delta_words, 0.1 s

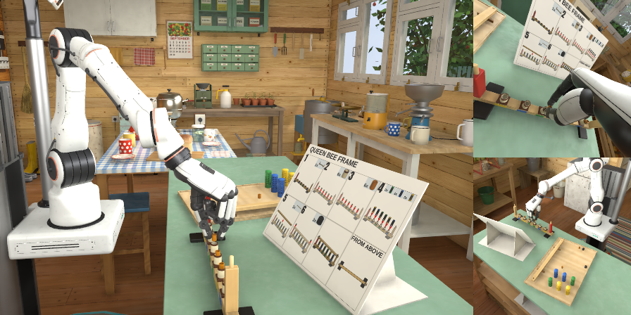R -52 395 879, 0 100 -1, 100 0 -5, 0, tips 21 53 177, 23 81 179, 9 63 94, -14 59 84, -31 58 76. Base. Camera 486, 0 23 97, 100 -1 0

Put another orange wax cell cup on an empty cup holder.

R down 7 away 1 ccw 1 open 1t500506499i501494498m500500500r499500500l501500500 B500500500
